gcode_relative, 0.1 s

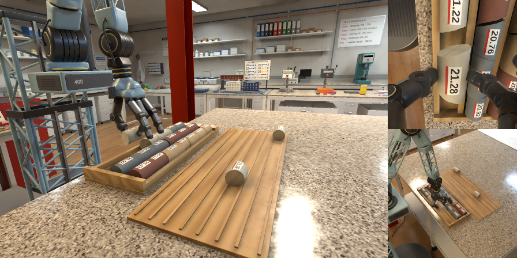R 437 -85 107, 7 0 -100, 100 -1 7, 39, tips 0 -32 175, 30 94 176, 0 30 177, -30 94 176. Base. Camera 931 -636 301, -41 87 -27, 91 42 -3

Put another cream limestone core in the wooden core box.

G91 G1 X-0.2 Y4.0 Z-8.5 A0.0 B0.0 C0.0 S23.7
